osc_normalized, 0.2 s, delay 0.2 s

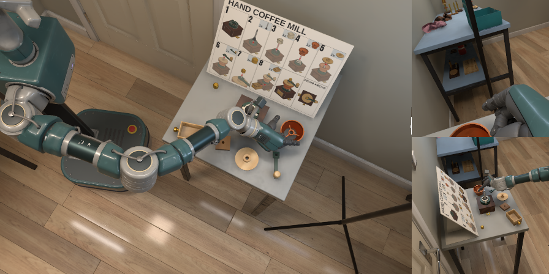R 801 -11 86, 56 51 -65, 67 -74 0, 65, tips 15 -8 124, 15 100 125, 6 44 74, -10 40 66, -21 39 60. Base. Camera 612 -424 1283, -6 28 -96, 99 15 -2

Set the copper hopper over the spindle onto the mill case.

[-0.001, 0.000, -0.004, 0.003, 0.003, 0.004, -0.36, 0.000, 0.000, 0.000, 0.000, 0.000, 0.000, 0.000, 0.000, 0.000, 0.000, 0.000, 0.000, 0.000, 0.000, 0.000, 0.000, 0.000, 0.000]
